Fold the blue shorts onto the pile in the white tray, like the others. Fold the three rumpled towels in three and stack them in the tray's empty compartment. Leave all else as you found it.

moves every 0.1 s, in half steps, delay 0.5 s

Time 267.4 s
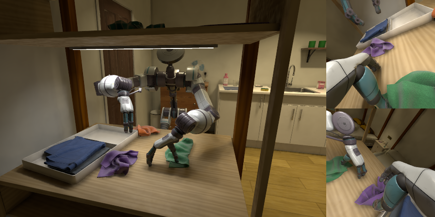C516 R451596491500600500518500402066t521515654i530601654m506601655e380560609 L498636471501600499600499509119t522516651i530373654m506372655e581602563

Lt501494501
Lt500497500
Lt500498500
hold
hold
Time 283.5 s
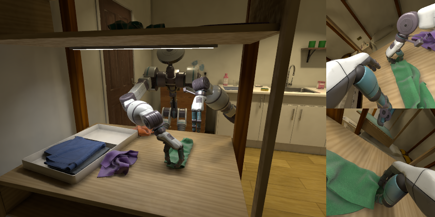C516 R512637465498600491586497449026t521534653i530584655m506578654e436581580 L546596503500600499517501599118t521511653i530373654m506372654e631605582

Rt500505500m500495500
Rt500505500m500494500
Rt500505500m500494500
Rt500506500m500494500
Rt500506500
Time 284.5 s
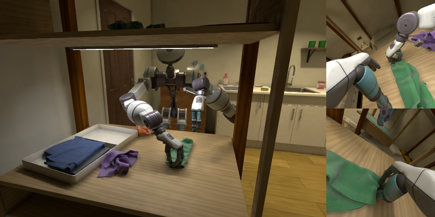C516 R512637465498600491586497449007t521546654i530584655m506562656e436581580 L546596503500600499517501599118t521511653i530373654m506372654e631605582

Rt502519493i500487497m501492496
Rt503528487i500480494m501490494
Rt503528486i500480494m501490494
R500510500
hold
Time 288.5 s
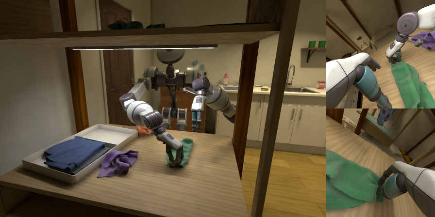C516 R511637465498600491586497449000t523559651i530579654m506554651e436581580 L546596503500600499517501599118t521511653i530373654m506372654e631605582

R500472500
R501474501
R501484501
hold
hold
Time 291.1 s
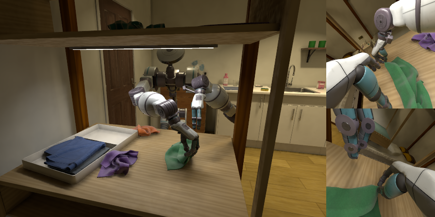C516 R531621463500600500582500443000t523559651i530579654m506554651e455569574 L547594508500600499514501599118t521511653i530373654m506372654e632605583

R527516497499504501500 L506492521e524476505
R526518498500504500500 L506494521e525476507
R526520498500506500500 L506496521e524478508
R524518497500506500500 L505494520e524478508
R527518497500504500500 L503494521e524476508
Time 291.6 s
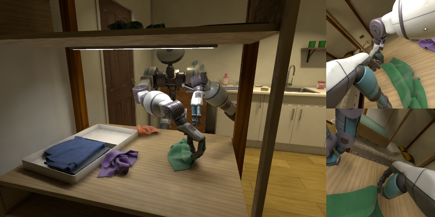C516 R540623462500600500580500440000t523559651i530579654m506554651e462565573 L547591514501600499512501599118t521511653i530373654m506372654e635601583

R526520498500504500500 L506494521e524476508
R526518498500504500500 L506494521e521478508
R516512499 L504496513e513486505
L501498504
hold
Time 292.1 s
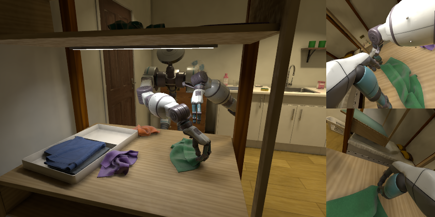C516 R547628461500600500577500436000t523559651i530579654m506554651e469567573 L548589519501600499512501599118t521511653i530373654m506372654e642595585

hold
hold
hold
hold
hold
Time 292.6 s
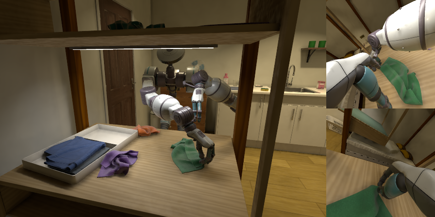C516 R550631461500600500576500435000t523559651i530579654m506554651e473568573 L549589522500600499512501599118t521511653i530373654m506372654e645592586

Rt502523488
Rt501508495i500492497m499509501
Rt499479503i500509501m499531505
Rt498459503i500521501m499542504
Rt499460504i500523501m500537503
Rt499472500i500514500m501519499
Rt500489499m501508499
hold
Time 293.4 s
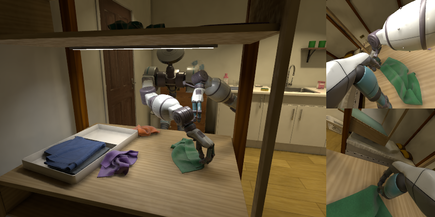C516 R550631461500600500576500435000t523559650i530579653m506557651e473568573 L549589522500600499512501599118t521511653i530373654m506372654e645592586

hold
hold
hold
hold
hold
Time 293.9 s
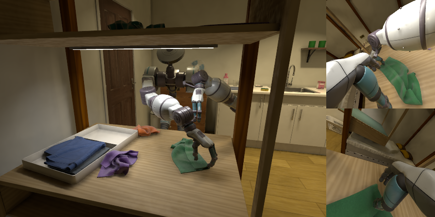C516 R550631461500600500576500435064t521516653i530601654m506600654e473568573 L549589522500600499512501599118t521511653i530373654m506372654e645592586

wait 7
R497484500500504500500
R492466500500508500500
R489456500500508500500
R487460501500508500500
R483466502500510500500
R470474503500514500500
R455486504500516500500
R443492503500520500500e432484503
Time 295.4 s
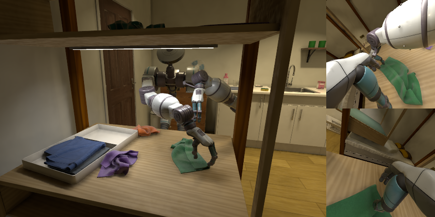C516 R549627461500600500574500433066t521515653i530601654m506601654e471566573 L549589522500600499512501599118t521511653i530373654m506372654e645592586

R439494505500522500500e430482504
R442494505500520500500e436482507
R442496505501520499500
R442492505501520499500
R442496505500522500500
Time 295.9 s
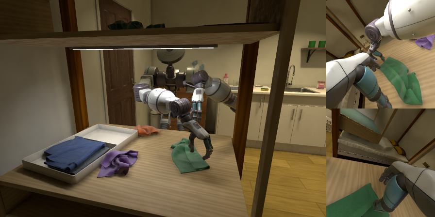C516 R543619461500600500566500425066t521515653i530601654m506601654e460562573 L550589522500600499512501599118t521511653i530373654m506372654e645592586

R445496505501520501500
R464498503501512501500
R487498501
R503500500500500500500
hold
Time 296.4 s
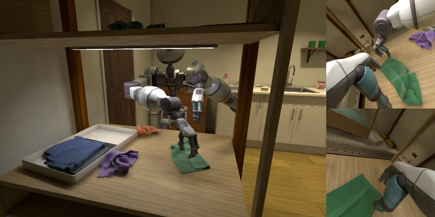C516 R526618463500600499549499413066t521515653i530601654m506601654e440557575 L549589522500600499512501599118t521511653i530373654m506372654e645592586

R501502499
R503518500500506500500e503498500
R507534502500514500500
R510542505499518499500
R511542503499518499500
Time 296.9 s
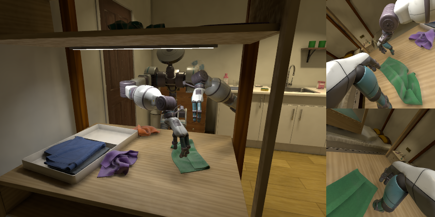C516 R519617463500600500542500409066t521515653i530601654m506601654e437556576 L549589522500600499512501599118t521511653i530373654m506372654e645592586

R508542503497518500500
R510540502497516500500
R504524502
hold
R500498500500500500500
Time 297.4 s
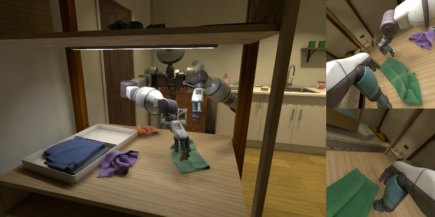C516 R521623463500600499535499406066t521515653i530601654m506601654e438557576 L549589522500600499512501599118t521511653i530373654m506372654e645593586

R500500500
R500502500
R500512500
R500520500
R499526501e503506500
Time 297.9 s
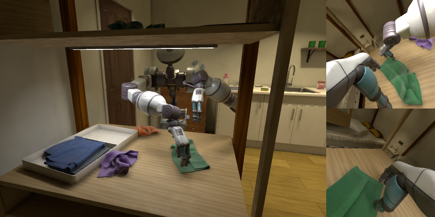C516 R523630464501600498525498403066t521515653i530601654m506601654e439561575 L549589522500600499512501599118t521511653i530373654m506372654e645593586

R499524501500502500500
R500514500
R500508500
hold
hold
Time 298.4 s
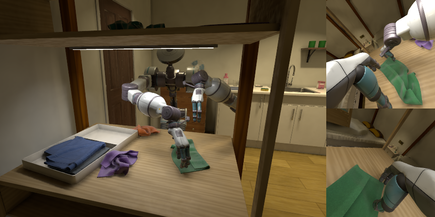C516 R522634464501600498525498403066t521515653i530601654m506601654e440562576 L549589522500600499512501599118t521511653i530373654m506372654e645592586

hold
R500502500
R500506500
R500508500
R500508500
R500508500
R500508500
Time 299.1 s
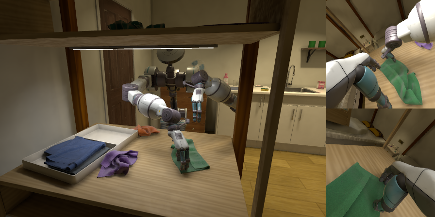C516 R522636464501600498524498403066t521515653i530601654m506601654e440563576 L549589522500600499512501599118t521511653i530373654m506372654e645592586

R500508500
hold
R500508500
Rt500499501i500499501
R500510500
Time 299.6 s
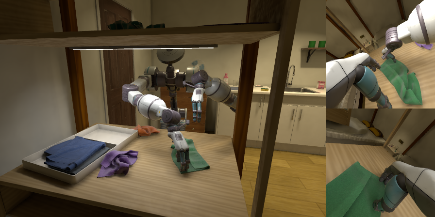C516 R522637464501600498524498403066t521515653i530601654m506601654e440564576 L549588522500600499512501599118t521511653i530373654m506372654e645592586

hold
R500510500i499500500
hold
Rm500499501
R500510500501500501500i500500499
R499510499504500502500
hold
Rt501498500
R499508501t501499499
Ri501500500m499500500
hold
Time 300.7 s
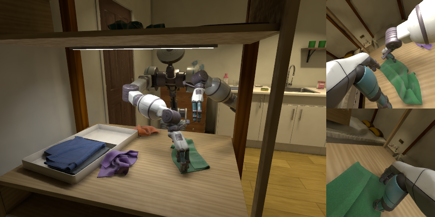C516 R522637464500600499524499403065t521515654i529601655m506601655e442564575 L549588522500600499512501599118t521511653i530373654m506372654e645592586

Rm500501500
Rm500501500
Ri500500501
hold
R499508501500500500500
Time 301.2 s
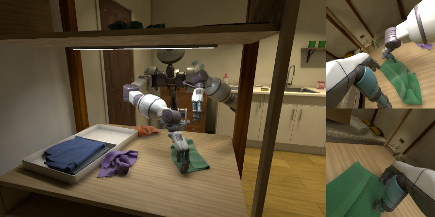C516 R522637464500600500524500403066t521514653i530601654m506601654e442564575 L549588522500600499512501599118t521511653i530373654m506372654e645592586

R499510501
Rt501500501
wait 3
R500510500500500500500
Ri500500499
hold
hold
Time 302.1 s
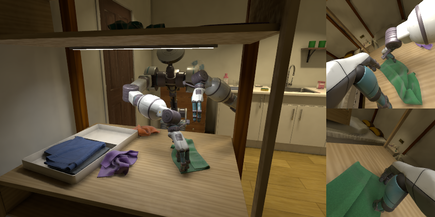C516 R522637464500600499524499403066t521515654i530601655m506601654e441564575 L549588522500600499512501599118t521511653i530373654m506372654e645592586

Rt501499500
Rt500503499i500496500m500497500
Rt500504499i500495500m500495500
Rt500505500i500495500
Rt500505500i500495500m500495500
Rm500495500
Rt500505500i500496500m500495500
Ri500496500m500495500
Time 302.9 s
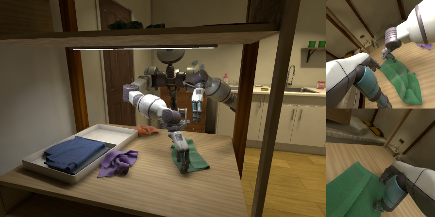C516 R522637464500600499525499403062t521516653i530599654m505599654e441564575 L549588522500600499512501599118t521511653i530373654m506372654e645592586

Rt500505500i500496500m500496500
Ri500496500m500496500
Rt501505500i500496500m500496500
Rt501505500i500496500m500496500
Ri500496500m500496500
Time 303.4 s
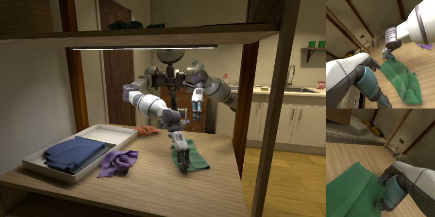C516 R523637464500600499525499403054t521519653i530594654m506593654e441564575 L549588522500600499512501599118t521511653i530373654m506372654e645592586

R499510499t500505500i500496500m500496500
Rt500505500i500496500m500496500
Rt500506500i500496500m500496500
Rt500506500i500496500m500496500
Rt501506500i500496501m500496501
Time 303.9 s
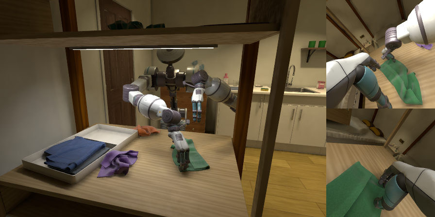C516 R523637464500600499525499403044t521523653i530588654m506586654e441564575 L549588522500600499512501599118t521511653i530373654m506372654e645592586

Rt501506500i500496501m500496501
Rt500507500i500495500m500495500
R497510500t500507500i500493500m500494500
Rt500507500i500493500m500495500
Rt500507500i500493500m500495500
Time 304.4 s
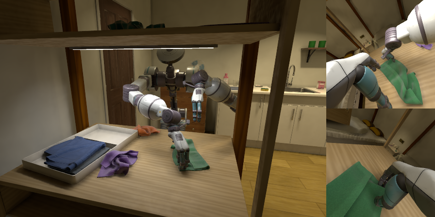C516 R523637464500600499524499403035t521527653i530583654m506581654e441564575 L549588522500600499512501599118t521511653i530373654m506372654e645592586

Rt500507499i500492499m500495499
Rt500507499i500492499m500495500
Rt500507499i500493499m500495500
Ri500494500m500495500
Rt500501500i500496500m500495500
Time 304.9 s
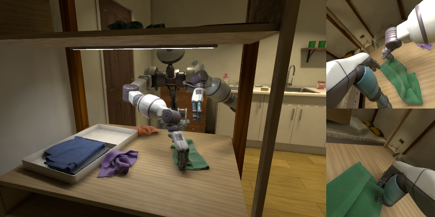C516 R522637464500600499524499403018t521535654i530574655m506572655e441564575 L549588522500600499512501599118t521511653i530373654m506372654e645592586

Ri500499499m500495500
Rt500504499i500495498m500499499
Rt502516496i500488496m501496498
Rt503528491i499480493m501493496
Rt504536486i498476489m501490494
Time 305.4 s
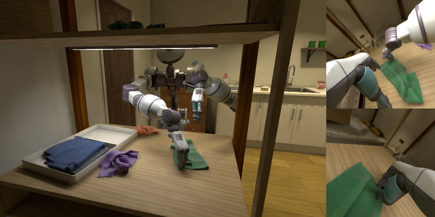C516 R522637464500600499524499403008t521538654i530567656m506566655e441564575 L549588522500600499512501599118t521511653i530373654m506372654e645592586

Ri498476489
Rm501490495
hold
Ri498476489
hold
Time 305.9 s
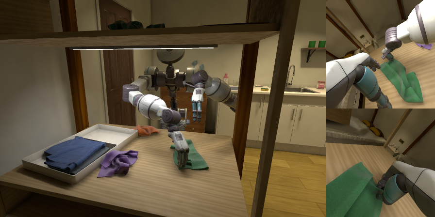C516 R522637464500600499524499403002t521542653i530565655m506564654e441564575 L549588522500600499512501599118t521511653i530373654m506372654e645592586

Rm500489494
Rt505533487
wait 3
R499496499
R497490500
R496484501
R496478504
R497474503
R499476501
R499478501
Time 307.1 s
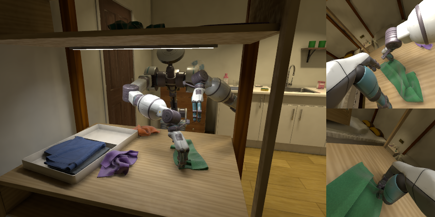C516 R523637464500600499525499403000t520543653i530564655m507564654e441564575 L549588522500600499512501599118t521511653i530373654m506372654e645592586

R497478503
R497476503
R497476503e494482500
Re497486500
hold
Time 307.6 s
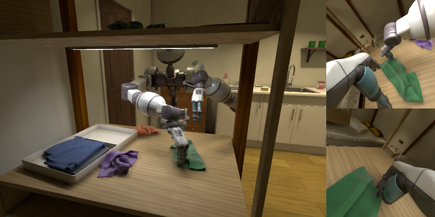C516 R522631464500600499524499403000t519544652i530564655m507564654e439561576 L549588522500600499512501599118t521511653i530373654m506372654e645592586

R500502500
hold
hold
hold
R497480503497502500500
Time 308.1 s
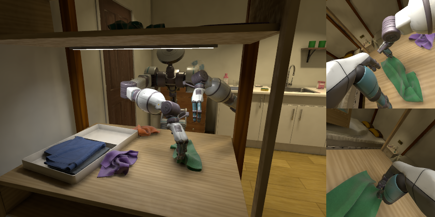C516 R521626465500600499524499403000t519544652i530564655m507564654e437558576 L549589522500600499512501599118t521511653i530373654m506372654e645592586

R494458505496502501500
R491446505493504501500
R491448508491504502500e480466505
R490450507491504502500e480466505
R493450507494504503500e484466506
R493452507494504503500e484472506
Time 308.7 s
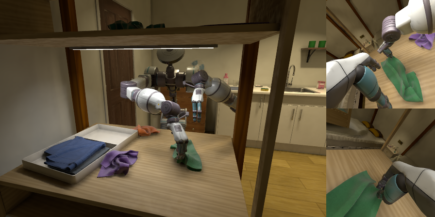C516 R521625465500600498524499403000t519544652i530564655m507564654e437557576 L549589522500600499512501599118t521511653i530373654m506372654e645592586

R491448505493504501500e484468506
R490452507493504501500
R490448507491504502500
R488452508491506502500
R486452508489506502500
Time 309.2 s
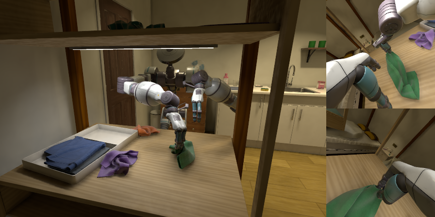C516 R519611467498600492521492402000t519545652i530564655m507564654e432549577 L549589522500600500512500599118t521511653i530373654m506372654e645592586

R486452508487506501500e478470512
R486450508487506501500 Le499500499
R486450508487506501500
R485460511489506502500m500488494e478482512
R486448505486506502500e483468511
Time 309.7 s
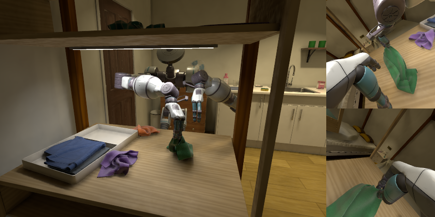C516 R516598468496599484517485403000t519545652i530564655m507564654e427542579 L549589522500600499512501599118t521511653i530373654m506372654e645592586

R484452509487506501500i499475488e483476511
R484454509487506501500e483482511
R486452508487506501500e484476512
R486454508489508502500
R486452508487508504500
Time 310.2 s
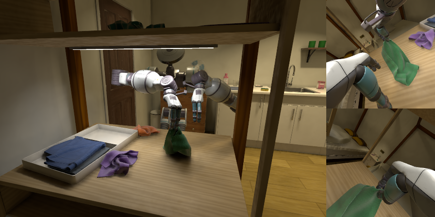C516 R512585470494596473512474404000t519545652i530564655m506564655e421536582 L549589522500600499512501599118t521511653i530373654m506372654e645592586

R486452508486506502500
R486458508487506501500i499475489
R491472505
hold
Rt506532487i498475488
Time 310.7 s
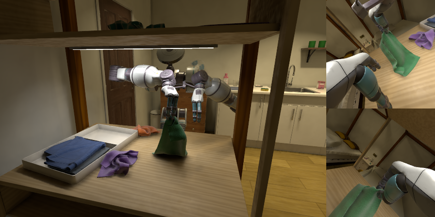C516 R508573471491592462507463408000t518545652i529564655m505563655e417530585 L549589522500600499512500599118t521511653i530373654m506372654e645593586

Rm502488494
hold
hold
hold
hold
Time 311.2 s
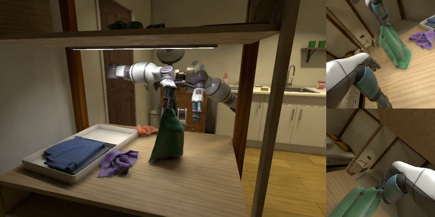C516 R505564473488589455503455411000t519545652i530564655m505563655e415527587 L549588522500600499512501599118t521511653i530373654m506372654e645592586

hold
hold
hold
hold
hold
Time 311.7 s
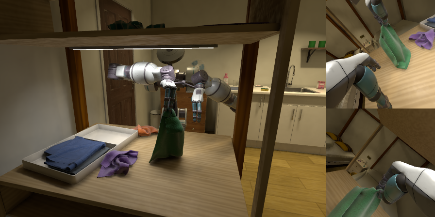C516 R505564472488589455503455411000t519545652i530564655m506563655e415527587 L549589522500600499512501599118t521511653i530373654m506372654e645592586

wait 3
R499496501499500501500
R492486515493498504500e485486511
R485474531486496505500
R477466540484496506500
R477468540484496506500
R479468539484496506500
R480470537486498508500e468484524
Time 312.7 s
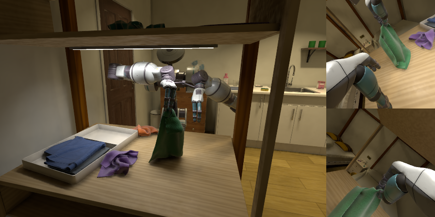C516 R505564472488588455504455411000t519545652i530564655m506563655e415527587 L549589522500600499512501599118t521511653i530373654m506372654e645592586

R480468537486498508500e471482524
R480466537486496508500e468484527
R480470537486496508500e465492527
R480468537487496507500e468490527
R483468540488496505500e469486528
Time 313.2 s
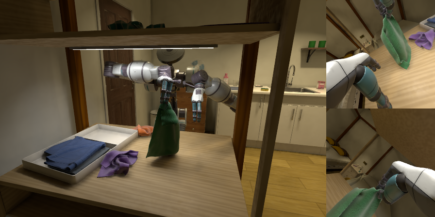C516 R500555481485580443510443418000t519545652i530564655m506563655e405524593 L549588522500600499512501599118t521511653i530373654m506372654e645592586

R486470540491498505500
R487470542493498507500
R490470542493496507500
R487468542491498505500e476484527
R487470542491498505500e479480527
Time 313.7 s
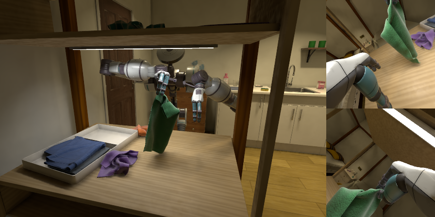C516 R494546492482570431517433428000t519545652i530564655m506563655e395520601 L549589522500600499512501599118t521511653i530373654m506372654e645592586

R487470542493498507500
R488470543493496507500
R487470542494496505500
R487470539493498504500
R492482524
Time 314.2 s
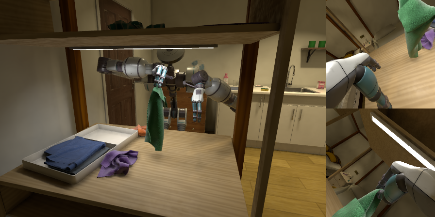C516 R491538501481564426522429433000t519545652i530564655m506563655e390517607 L549589522500600499512501599118t521511653i530373654m506372654e645592586

R497496508499500501500
hold
R501500499
hold
hold
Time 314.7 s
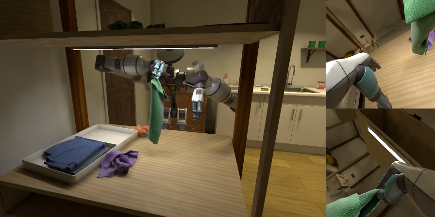C516 R488529513479557421527425439000t519545652i530564655m506563655e383514615 L549588522500600499512501599118t521511653i530373654m506372654e645592586

hold
hold
R500500500
Re500494503
hold
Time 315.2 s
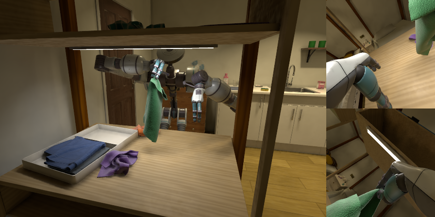C516 R488529513479557421528426439000t519545652i530564655m506563655e383514615 L549589522500600499512501599118t521511653i530373654m506372654e645592586

hold
R501498501
hold
hold
hold
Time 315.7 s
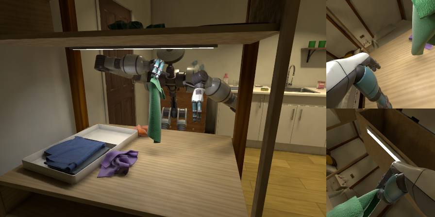C516 R488529513479557421528426439000t519545652i530564655m506563655e383513615 L549589522500600499512501599118t521511653i530373654m506372654e645592586

hold
hold
hold
hold
hold
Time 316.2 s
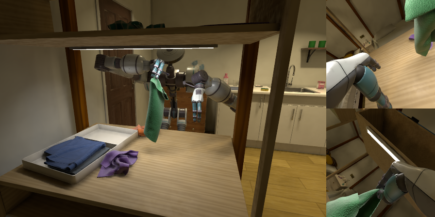C516 R488529514479557421528426439000t519545652i530564655m506563655e383513615 L549589522500600499512501599118t521511653i530373654m506372654e645592586

hold
hold
hold
hold
hold
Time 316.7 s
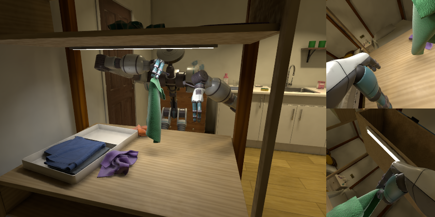C516 R488529514479557421528426439000t519545652i530564655m506563655e383513615 L549589522500600499512501599118t521511653i530373654m506372654e645592586

hold
hold
hold
hold
hold
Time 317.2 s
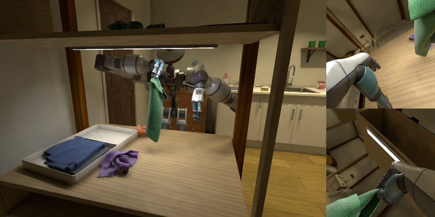C516 R488529514479557421528426439000t519545652i530564655m506563655e383513615 L549589522500600499512501599118t521511653i530373654m506372654e645592586

hold
hold
hold
hold
hold
